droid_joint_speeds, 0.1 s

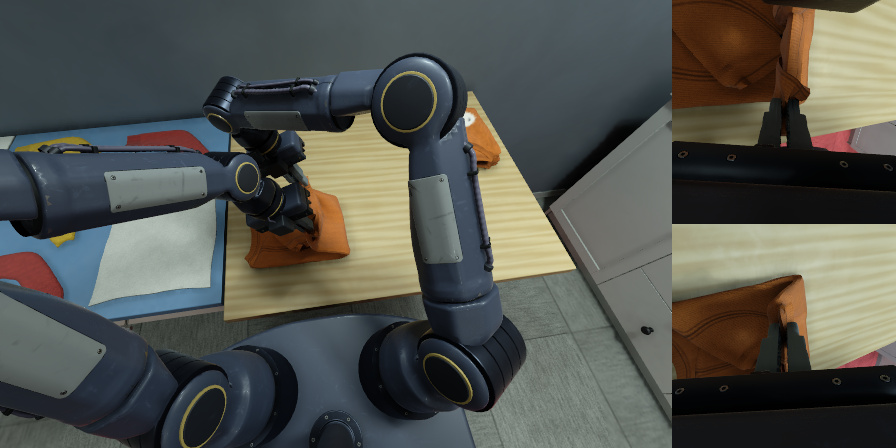R joints -26 56 22 72 -45 94 -120, 461 9 127, -5 -42 -91, 0 -91 42, 6. L joints -23 18 5 124 0 31 28, 348 10 126, 10 -42 -90, 0 -91 42, 5. Torso joints 458. Base. Camera 39 -9 655, 49 -7 -87, -15 -99 0

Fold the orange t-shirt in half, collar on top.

[-0.23, 0.38, -0.08, -0.38, -0.05, 0.15, 0.08, 0.95, 0.76, -0.03, 0.22, 0.22, 0.50, -0.22, -0.99, 0.94, 0.000, 0.000, 0.000, 0.00]
